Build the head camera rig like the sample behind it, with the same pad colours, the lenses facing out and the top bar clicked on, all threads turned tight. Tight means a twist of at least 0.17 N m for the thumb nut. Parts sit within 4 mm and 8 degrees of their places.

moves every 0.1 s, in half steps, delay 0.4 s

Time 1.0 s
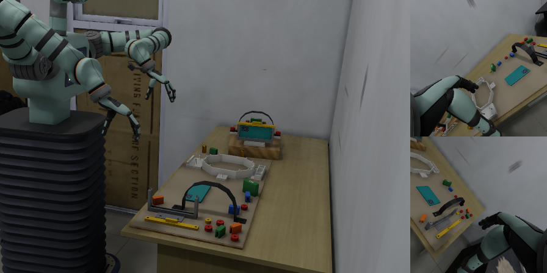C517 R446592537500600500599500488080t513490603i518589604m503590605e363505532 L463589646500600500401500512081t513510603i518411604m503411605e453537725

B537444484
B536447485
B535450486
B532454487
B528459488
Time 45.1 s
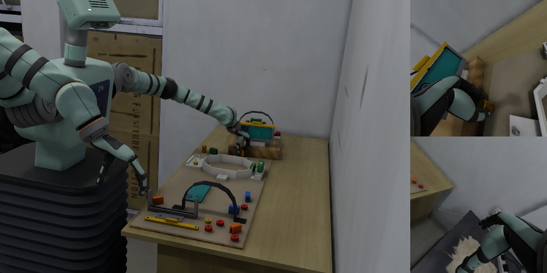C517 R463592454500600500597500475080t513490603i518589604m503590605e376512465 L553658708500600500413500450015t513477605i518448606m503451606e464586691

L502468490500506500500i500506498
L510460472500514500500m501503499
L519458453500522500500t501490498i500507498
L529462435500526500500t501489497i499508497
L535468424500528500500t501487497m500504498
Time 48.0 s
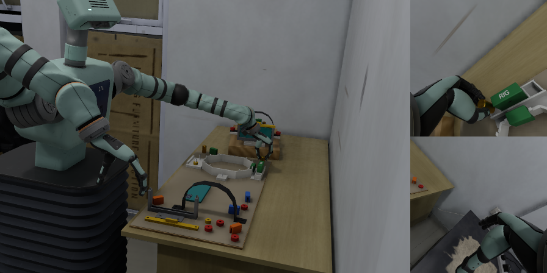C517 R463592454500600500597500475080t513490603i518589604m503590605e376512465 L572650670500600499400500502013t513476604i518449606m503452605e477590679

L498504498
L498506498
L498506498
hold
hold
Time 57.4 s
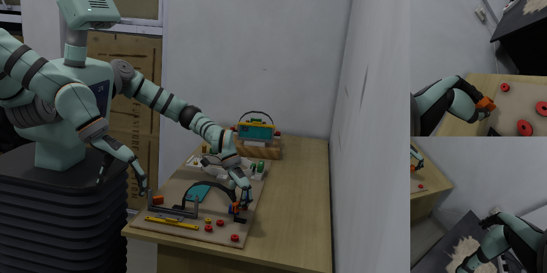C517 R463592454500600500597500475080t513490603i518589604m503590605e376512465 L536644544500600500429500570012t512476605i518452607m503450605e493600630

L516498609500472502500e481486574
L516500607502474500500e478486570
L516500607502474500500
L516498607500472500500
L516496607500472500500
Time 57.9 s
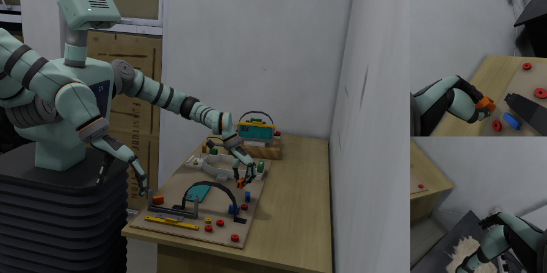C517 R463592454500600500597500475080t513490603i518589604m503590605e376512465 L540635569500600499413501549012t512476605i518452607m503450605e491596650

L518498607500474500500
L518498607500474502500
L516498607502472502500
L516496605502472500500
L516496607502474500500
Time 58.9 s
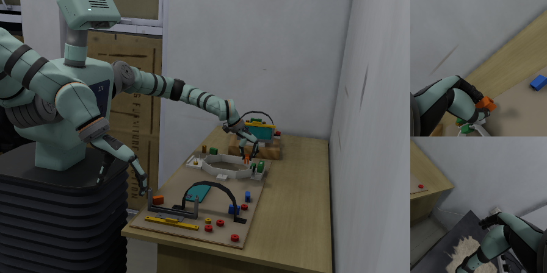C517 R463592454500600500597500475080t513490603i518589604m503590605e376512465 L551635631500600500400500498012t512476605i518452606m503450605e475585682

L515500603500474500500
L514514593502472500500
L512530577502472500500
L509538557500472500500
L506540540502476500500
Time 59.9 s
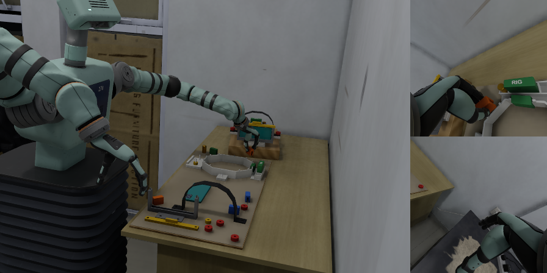C517 R463592454500600500597500475080t513490603i518589604m503590605e376512465 L559645677500600500414500450012t512476605i518452607m503450605e468583689

hold
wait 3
L498496498
hold
hold
hold
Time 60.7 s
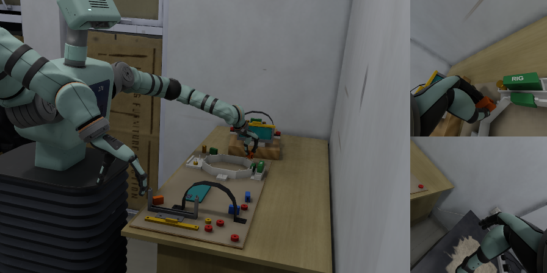C517 R463592454500600500597500475080t513490603i518589604m503590605e376512465 L559648678500600500415500448012t512476605i518452606m503450605e469586687

L498498498500494498500
L498498500497490494500
L498498500497490494500
L498498500497492494500
L498502498497494496500
L498508498
L498516500
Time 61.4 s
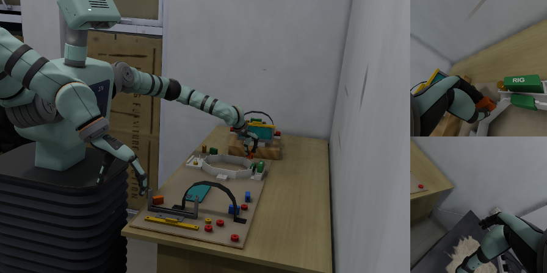C517 R463592454500600500597500475080t513490603i518589604m503590605e376512465 L559649678502600499417501445012t512476605i518452606m503450605e469587687

L498520500
L498522500
L498522498t501484495
L498516498
L498508500e503500495
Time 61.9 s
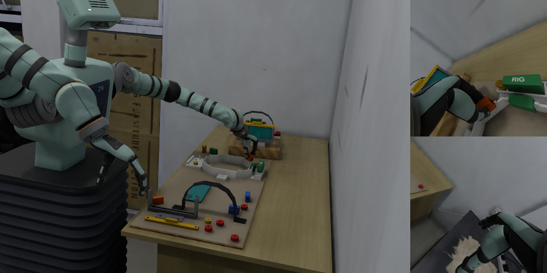C517 R463592454500600500597500475080t513490603i518589604m503590605e376512465 L559651678504600497419502441012t512476605i518452607m503450605e469588687

hold
hold
hold
Lt501492498i500506498m500502499
Lt500501500i500501500m500501500
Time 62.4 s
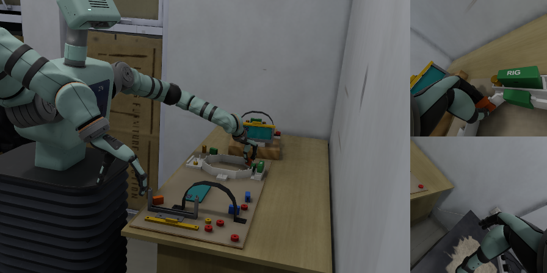C517 R463592454500600500597500475080t513490603i518589604m503590605e376512465 L559657678505600498419502441012t511476605i518452606m503450605e469591685

Li500499500m500499500
Lt500501500i500498500m500498500
Lt500502500m500497500
L498494500t500503500i500497500m500497500
L498478498t501506500i499490499m500493500
L497460494497500505500t501504500i500491499
L494444487488498514500t501500500
L490432475479498523500t501498500i500498499
L485430452476498528500m501500500
L480440434476498528500
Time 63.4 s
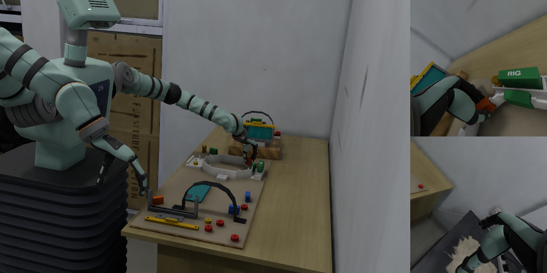C517 R463592454500600500597500475080t513490603i518589604m503590605e376512465 L559656678504600498419502441020t511480605i518449607m503447605e469590686

L474462419476498528500
L470484409476498528500
L470496405476496528500
L468500406476496530500
L468500408476498530500
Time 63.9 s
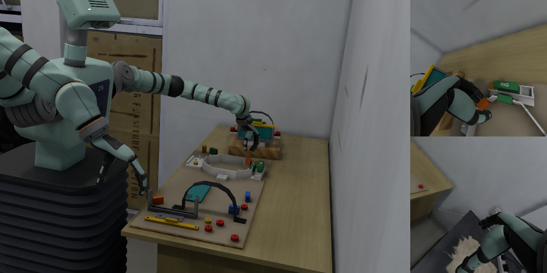C517 R463592454500600500597500475080t513490603i518589604m503590605e376512465 L555640667485597480423476441027t512481605i517441605m503441605e473582686

L468500406474498528500
L468500406474496528500
L468500408476496528500
L468500408476498528500
L468500408476498528500
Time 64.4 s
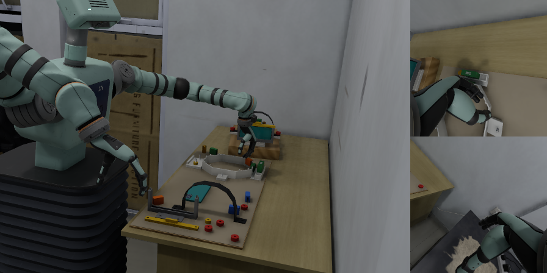C517 R463592454500600500597500475080t513490603i518589604m503590605e376512465 L546638641462583459435444448027t513481605i517441605m504442605e479583679

L468502408476496528500
L466502408476496528500
L466500408476498528500
L466500408476498526500
L469502412476496526500
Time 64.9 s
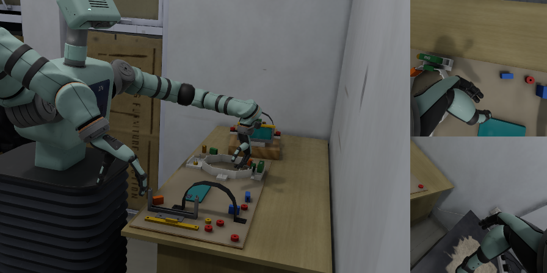C517 R463592454500600500597500475080t513490603i518589604m503590605e376512465 L537638615444559442454419463027t513481605i517441605m504442605e486588669

L472502419476496528500
L474502431476496528500
L478502445478496526500
L480502459483498519500
L482500472490498512500
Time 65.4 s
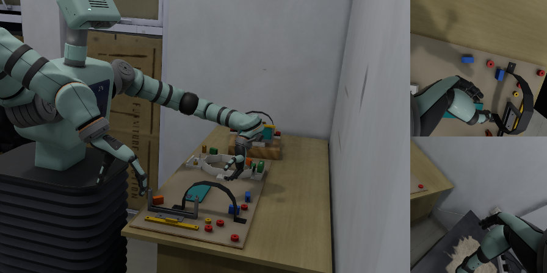C517 R463592454500600500597500475080t513490603i518589604m503590605e376512465 L528638589434528430479404482027t513481605i517441605m504442605e489594657

L488498486495498505500
hold
hold
hold
hold
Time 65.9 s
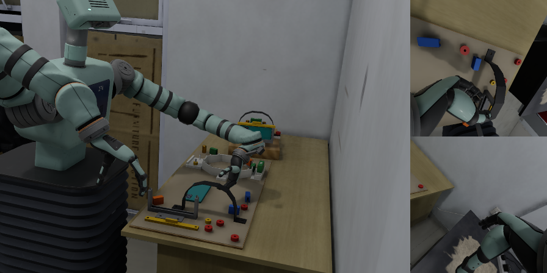C517 R463592454500600500597500475080t513490603i518589604m503590605e376512465 L523638575433502426499400498027t513481605i517441605m504442605e490601648

hold
hold
L499498504
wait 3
L484496486500502500500t500496500i500504500m500504500
L472496474
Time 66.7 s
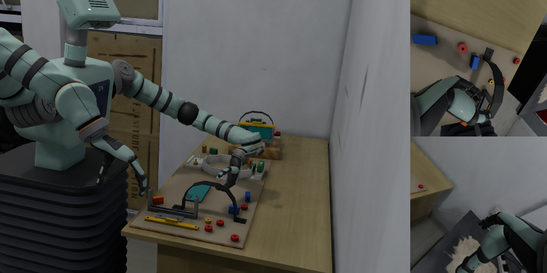C517 R463592454500600500597500475080t513490603i518589604m503590605e376512465 L522638574433500426500400500027t513481605i517441605m504442605e489601648

L469496470t500498500i501500500m500501500
L474496474t500493498i500503499m500502499
L481496483t500498500i500501500m500501500
L489498492t500494498i500504499m500503499
Lt501491498i500506499m500504499
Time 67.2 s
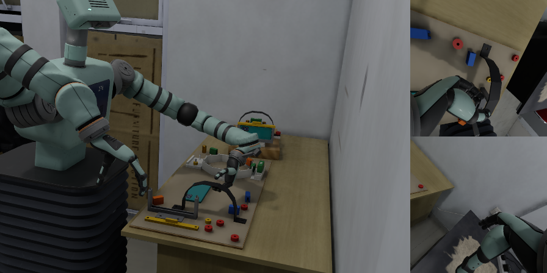C517 R463592454500600500597500475080t513490603i518589604m503590605e376512465 L519638570433501426500400499020t513477605i517444605m504445605e489602648

Lt500502501i500500501m500499501
Lm500498501
hold
Lt500499500i500502500m500503500
Lt500494500i500506500m500505500
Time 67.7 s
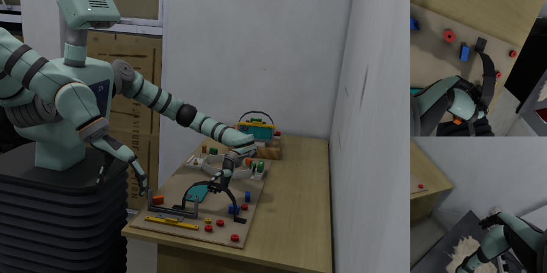C517 R463592454500600500597500475080t513490603i518589604m503590605e376512465 L515638567433501426500400499009t513470603i518449604m504448604e488603648

Lm500505500
Lt500495500i500506500m500505500
Lt500495500i500506500m500505500
Lt500495500i500506500m500505500
Lt500500499m500506500
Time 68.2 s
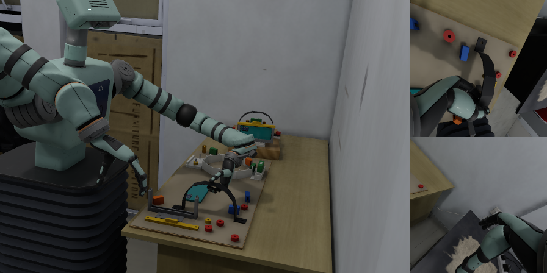C517 R463592454500600500597500475080t513490603i518589604m503590605e376512465 L515638567433500426500400500010t513472605i518450606m504449606e488603648

Lt500495498i500504498m500501499
Lt501489496i499507497m500502498
Lt502482493i499509495m500503497
hold
L498494502t502483493i499510496
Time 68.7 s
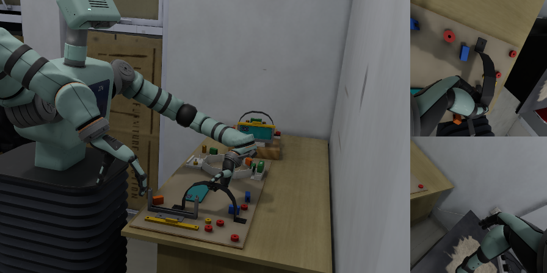C517 R463592454500600500597500475080t513490603i518589604m503590605e376512465 L515638567433500426500400500001t513469605i518456606m504456606e488603648

L498480502m500504498e500500500
L498460502e503492508
L499442506500496500500t502485494i499511495
L501432518500492500500
L505446546498482500500
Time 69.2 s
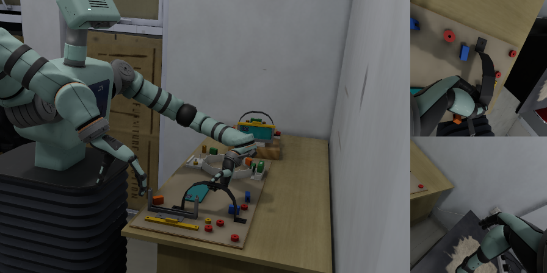C517 R463592454500600500597500475080t513490603i518589604m503590605e376512465 L515638567433500426500400499000t513467604i518456605m504455605e488603648

L509468573498470500500
L509486588500464502500
L510494592500464502500
L512498591498464500500
L511498589498464500500
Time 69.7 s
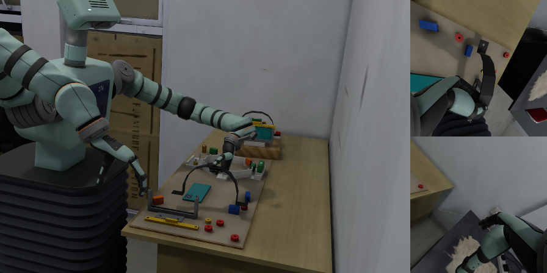C517 R463592454500600500597500475080t513490603i518589604m503590605e376512465 L516625571439501421500400499000t513466604i517456605m503455605e488598657

L511498587500464500500e441488563
L511496587500464500500
L511496587500464500500
L509498586500464500500
L509498586500464500500
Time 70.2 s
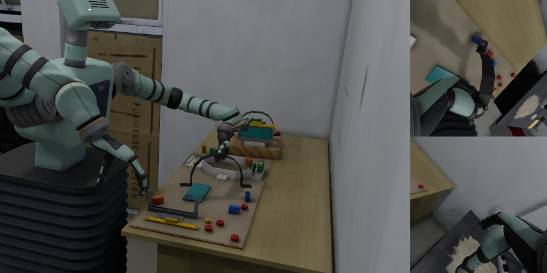C517 R463592454500600500597500475080t513490603i518589604m503590605e376512465 L521623597473500404500400500000t513466604i517456605m503455605e473594681

L511496585500464500500
L511498585500464500500
L510498583498464500500
L510498583498464500500e451480522
L510496583500464500500e458486516
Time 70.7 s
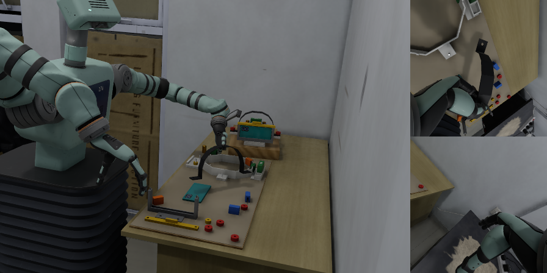C517 R463592454500600500597500475080t513490603i518589604m503590605e376512465 L526623621507501400500400499000t513466604i517456605m503455605e457587695

L510496583500464500500e454492515
L510498581500464500500e457506510
L510498581500464500500
L510498579500462498500
L508504566500462498500
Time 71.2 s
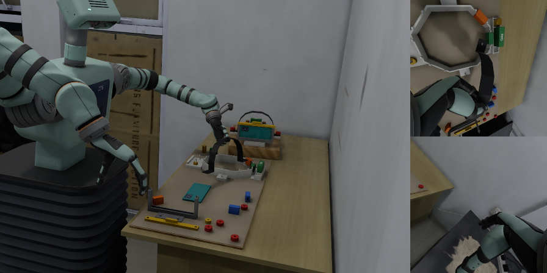C517 R463592454500600500597500475080t513490603i518589604m503590605e376512465 L530623645541500409501400500000t513466604i517456605m503455605e443580702

L506512552500466500500
L504522530500476500500
L502526512500488500500
L498514502t501485494
hold
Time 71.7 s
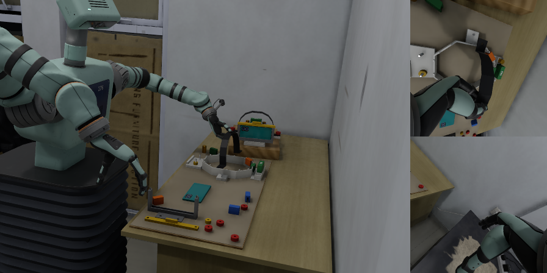C517 R463592454500600500597500475080t513490603i518589604m503590605e376512465 L534624667569500428500400500000t513466604i517456605m503455605e433579704

hold
L498496500
hold
hold
hold
